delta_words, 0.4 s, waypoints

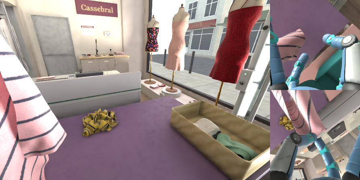R -261 -89 207, -35 87 35, -47 -49 74, 0, tips 0 -5 121, 96 0 108, 0 9 122, -96 0 108. L -315 142 9, 29 94 15, 27 7 -96, 40, tips 0 27 123, 90 0 114, 0 -27 123, -92 0 112. Base. Head -25 22. Camera 1222, 0 38 93, 100 0 0

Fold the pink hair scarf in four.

R right 21 down 31 away 7 tipright 1 close 1t500507496i500500500m500490495r500500500 L right 0 close 1t500500500i504500496m500500500r497500497 B500500500
